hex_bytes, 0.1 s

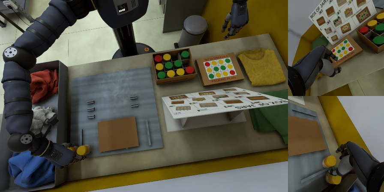R -343 637 -78, 2 100 -2, 80 -3 -60, 43, tips 15 7 124, 15 87 126, 7 43 74, -10 40 66, -21 39 59. L 383 580 495, 0 100 0, -16 0 99, 13, tips 15 -27 124, 15 -66 125, 7 -44 74, -10 -40 66, -22 -39 59. Base. Camera 733, -5 96 28, 100 6 0

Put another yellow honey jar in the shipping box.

7F980584E800800800A988008468008007BF800800800800800800800800800800800800800800800800DDD800800800800800800800800800800800800800800800800800800
